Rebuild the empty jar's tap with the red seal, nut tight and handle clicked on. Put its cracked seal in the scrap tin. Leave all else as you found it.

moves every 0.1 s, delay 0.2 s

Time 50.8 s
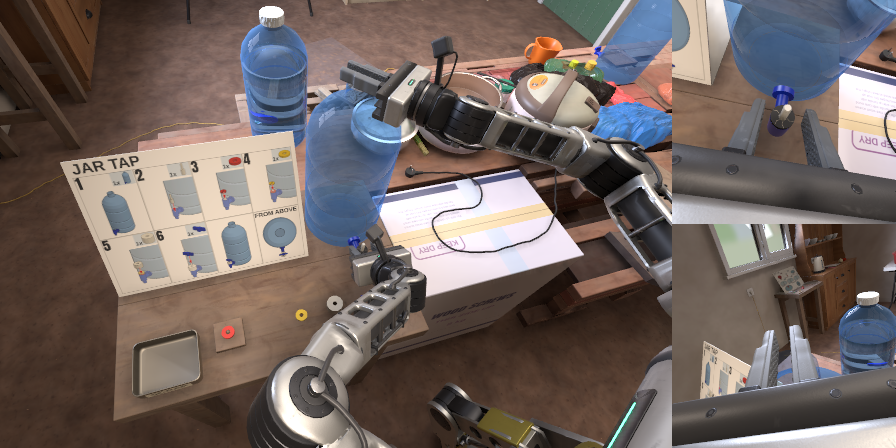C556 R510588386415501552552500586014e627605355 L528670349478564574596499529039e499602260

hold
L499502501499500500461
hold
L499502502500500500500
hold
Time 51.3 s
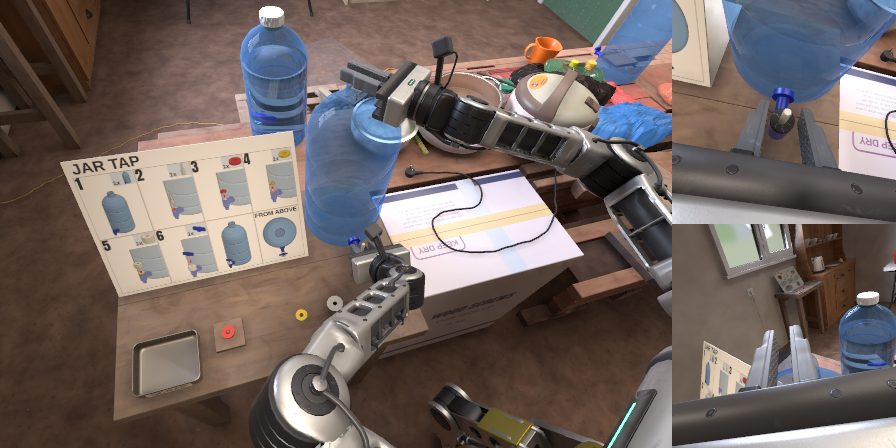C556 R510588386415501552552500585014e627605355 L528671349478565573596500529025e499602260

hold
hold
L499494501
L499485501
L499481501
L498482500
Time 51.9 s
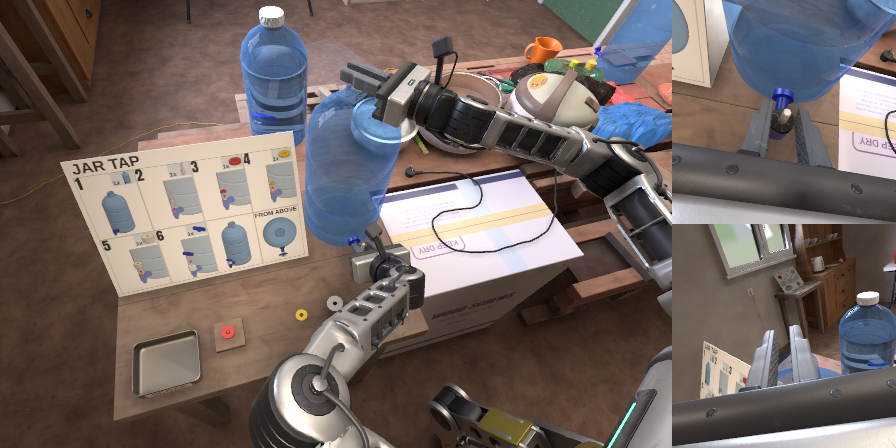C556 R510588386415501552552500585014e627605355 L528668349478564573596500529024e498600260

L492488492
L484495482
L472499474499499500500
L464501469499497500500
L458502470499495500500
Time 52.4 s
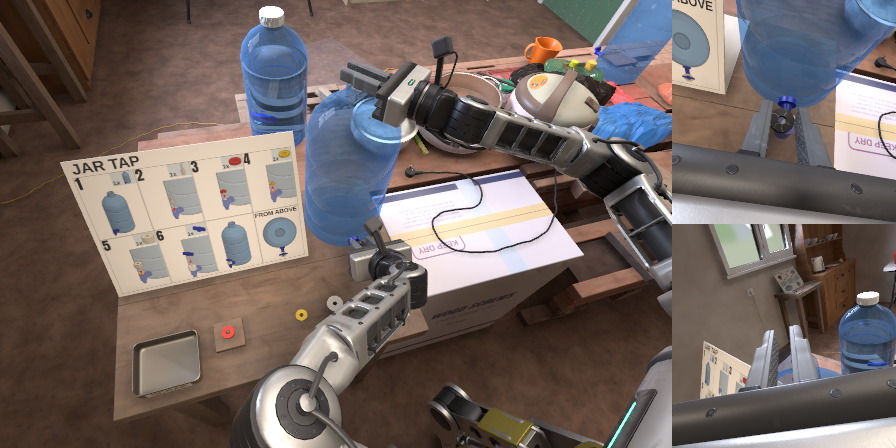C556 R510588386415501552552500585014e627605355 L523661343478564573596500529024e492594251

L455504473498494499500
L454505475498494499500
L454505475498494499500e486495465
L454505474498494499500
L454505474498493500500
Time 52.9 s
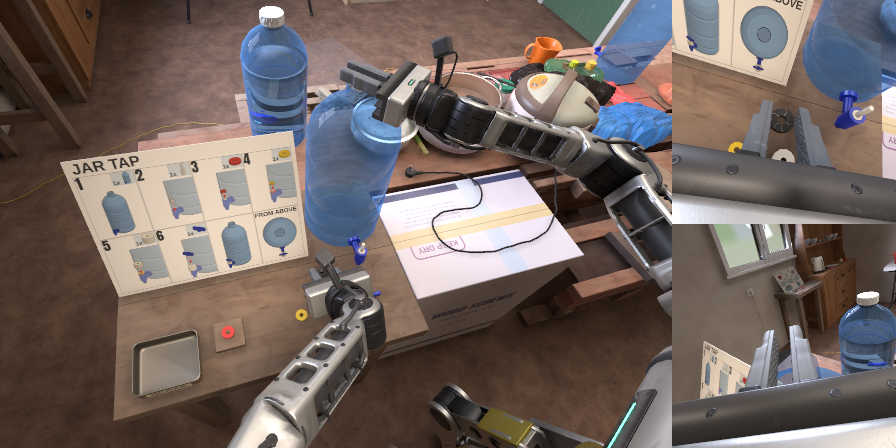C556 R510588386414501552552500586014e627604355 L500662326471566569592500539024e483593230

L453505475498493500500e491506462
L453504475498493499500e493509463
R497520504 L454505474498494499500e495510463
L455505475498494499500e498507468
L454506474498493499500e500505472
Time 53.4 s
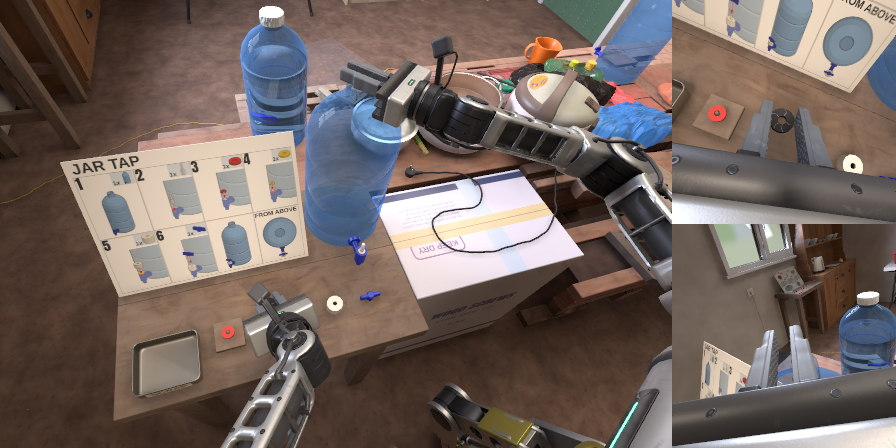C556 R510588386414501552552500586014e627604355 L475663310464568563587500550024e479595210

L454504475498493499500e500510471
L453503475498494499500e501508476
L454506474498494500500e502502481
L460505478499495500500e502503486
L467503482499495499500e502504488
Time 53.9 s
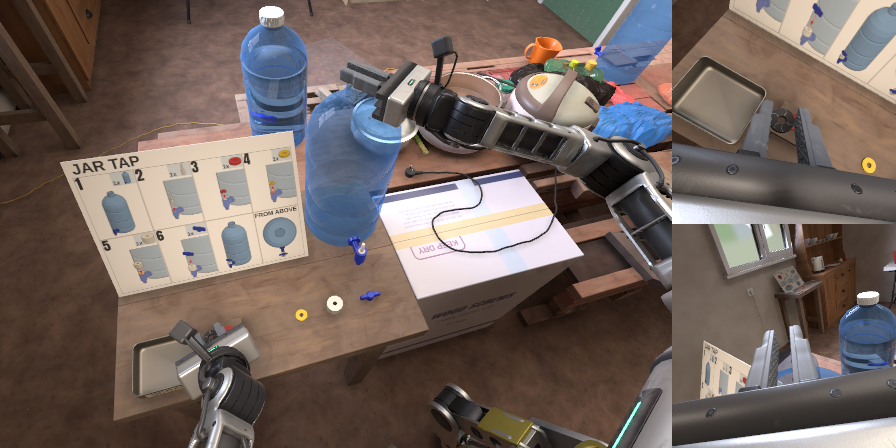C556 R510588386414501552552500586014e627604355 L451665294458571557580500560024e480599196

L477503488e501506493
L486502494499498500500
L493502498
hold
hold
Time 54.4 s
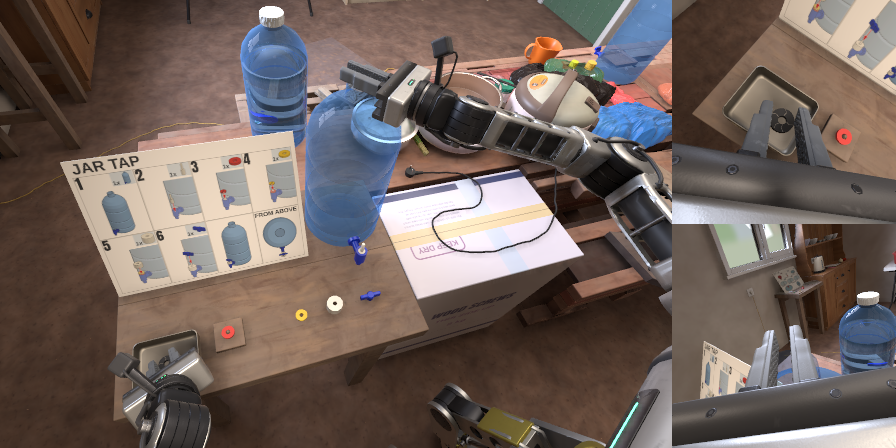C556 R510588386414501552552500586014e627604355 L438666285455572553576500565024e481600192

hold
L495510506
L490519510
L486531514
L485539515
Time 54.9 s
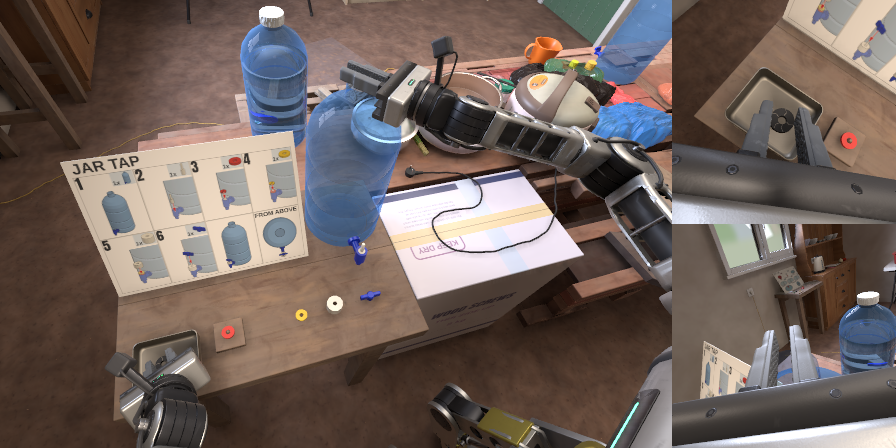C556 R510588386414501552552500586014e627604355 L436670287455572553576500565024e480601195

L490538510
L496532504
L499523502
L500515501
L500508501
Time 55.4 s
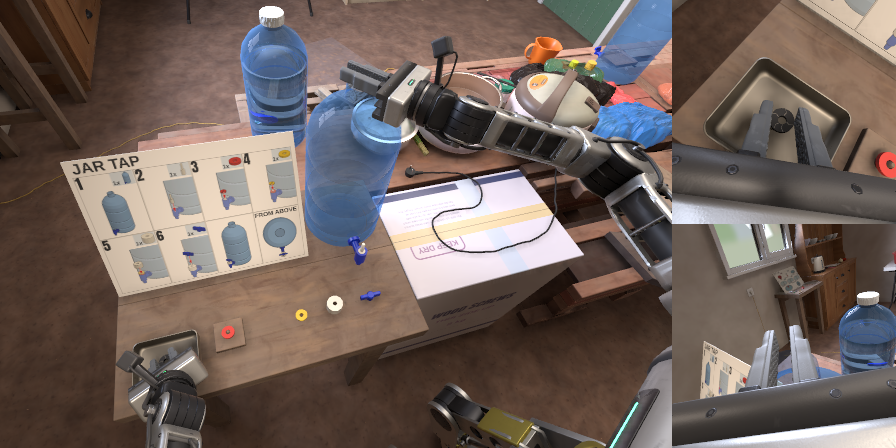C556 R510588386414501552552500586014e627604355 L431687291455572553576500565024e479609205

L499503502500500499515
hold
hold
hold
hold
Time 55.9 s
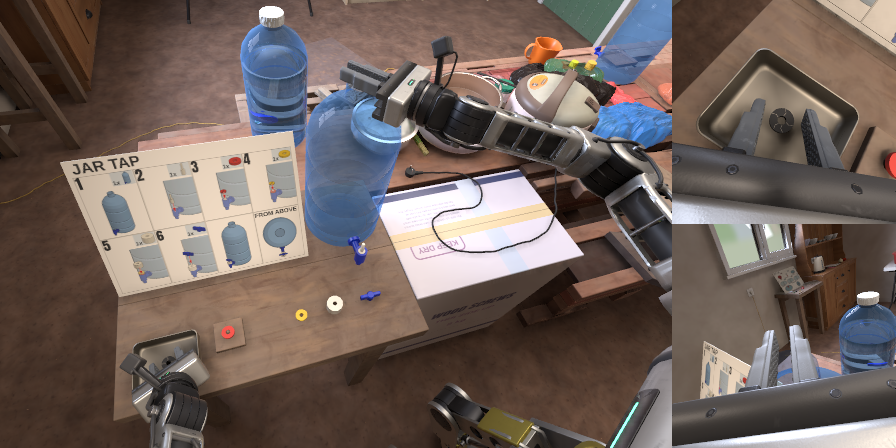C556 R510588386414501552552500586014e627604355 L432688291455572553576500565039e479610206

hold
L499492501
L500482501
L502475502500500501500
L506473504500501501500
L517480509501502501500
L528492513502503501500
